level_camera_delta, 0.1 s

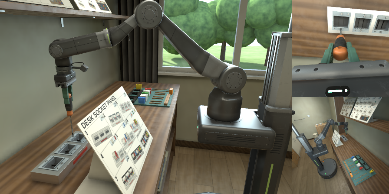R -340 316 901, 0 100 0, -5 0 -100, 31. Base. Camera 541, 0 32 95, 100 0 0

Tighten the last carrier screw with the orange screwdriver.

R500500499500441500491 B500500500
